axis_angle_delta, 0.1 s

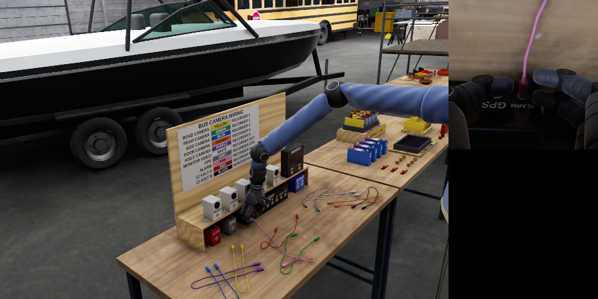R 882 -463 39, 13 -7 -99, 49 87 0, 23, tips 0 -23 159, 15 21 160, -15 22 160. Base. Camera 553 1134 1012, 26 -90 -35, -97 -26 -5

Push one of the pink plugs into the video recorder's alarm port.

position: -2.7 1.1 2.1; rotation: 0.11 -0.03 -0.99 6.0; gripper: 2.4; thumb: 0.0 0.0 0.0; index: 0.0 0.0 0.0; middle: 0.0 0.2 0.1
base: 0.0 0.0 0.0
